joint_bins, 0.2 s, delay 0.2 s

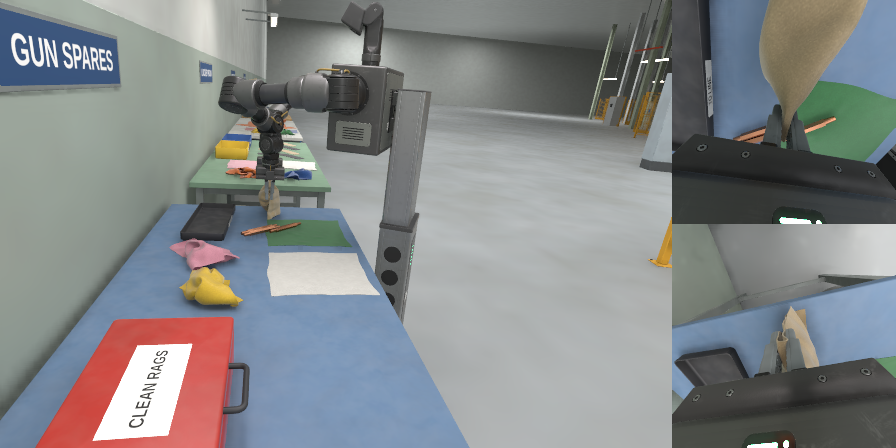R joints 92 20 -124 97 -56 -3 50, 508 -179 910, 2 1 -100, -90 -45 -2, 8. L joints 87 -3 -116 99 -66 -8 128, 415 7 910, 1 1 -100, -90 -45 -2, 8. Torso joints 846. Base. Camera -291 1475 1351, 26 -91 -32, -95 -30 7

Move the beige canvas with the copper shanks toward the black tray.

127 136 126 145 129 117 133 15 125 119 128 133 126 124 142 16 127 128 128 128
